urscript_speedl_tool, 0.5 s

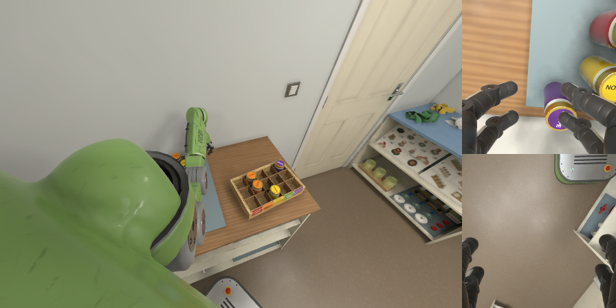R 506 605 -70, -1 100 0, -74 0 67, 126, tips 18 -74 147, 18 74 147, -18 74 147, -18 -74 147. L -161 676 642, -4 99 9, -93 -1 -37, 46, tips 19 31 147, 18 -31 147, -18 -31 147, -18 31 146. Base. Head 42 47. Camera 1668, 0 73 68, 100 0 0

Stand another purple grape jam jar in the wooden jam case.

speedl(in_tool([0.003, 0.004, -0.003, 0.00, 0.00, 0.00]), a=5) # right
rq_move(0) # right
set_thumb([0.000, 0.000, 0.000]) # right
set_index([0.000, 0.000, 0.000]) # right
set_middle([0.000, 0.000, 0.000]) # right
set_ring([0.000, 0.000, 0.000]) # right
speedl(in_tool([-0.002, 0.005, 0.001, 0.00, 0.00, 0.00]), a=5) # left
rq_move(160) # left
set_thumb([0.000, 0.000, 0.000]) # left
set_index([0.000, 0.000, 0.000]) # left
set_middle([0.000, 0.000, 0.000]) # left
set_ring([0.000, 0.000, 0.000]) # left
set_base([0.000, 0.001, 0.001])
set_head([0.00, 0.00])
